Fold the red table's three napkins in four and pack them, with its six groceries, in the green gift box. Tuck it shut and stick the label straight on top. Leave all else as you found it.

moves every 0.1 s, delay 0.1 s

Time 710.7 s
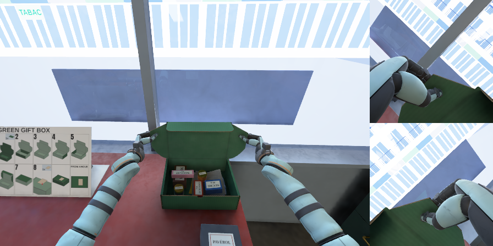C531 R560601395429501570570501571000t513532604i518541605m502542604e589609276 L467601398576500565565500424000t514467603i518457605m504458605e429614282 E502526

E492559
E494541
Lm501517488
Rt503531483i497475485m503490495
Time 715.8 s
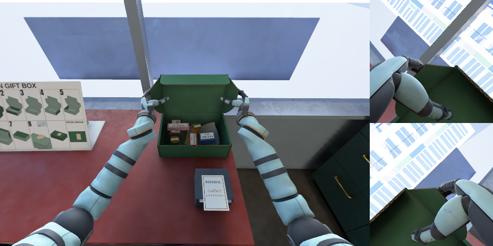C545 R543596386433500574574500567074t513499604i518582604m504589601e575617270 L476596386566500575575500434077t512502605i517415604m505411601e431615275 E500539

R499498496500490500500i500503499m500494505 L501498495501510500500i500498499m499506505
R499498496500490500500i500503499m500491506 L501498495501510500500m499511506
R499498496500490500500 L500498496500510500500i501497499
R499499496500490499500 L500498496500510500500m500504502
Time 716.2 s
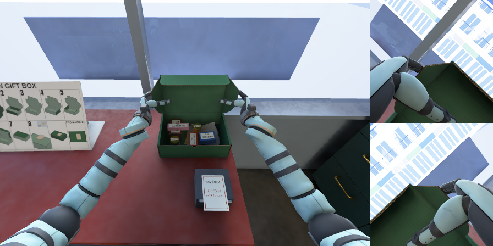C545 R542596385423500564564500577081t512489603i518590603m504593604e586612271 L476596384576500565565500424081t512510603i517412604m504407603e423613276 E500539

R499499495500490499500i500497501 L500498496500510500500i501498499
R499498495500490500500i500496501m500496500 L500498495500510500500
R499498496500490500500i500494501 L500498495500510500500
R499498496500490500500i500494502m499496501 L501498496500510500500m500503501
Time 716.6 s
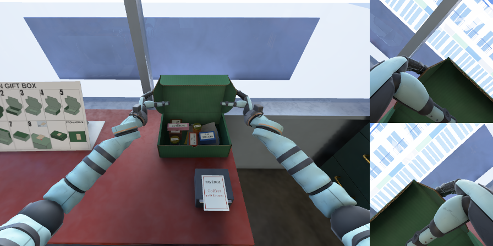C545 R542596383415500552552500585081t512489603i518591603m504592605e596605273 L476596382585500553553500415081t512511603i518410604m504409605e414608277 E500539

R499498495500490500500i500493502m499497501 L501497496501510500500
R500498495500490500500i500491503m499497501 L501497495501510500500i500499500
R500498495500490500500i500491502 L500498495500509500500
R500498495500491500500i500491502m500497501 L500498496500509500500
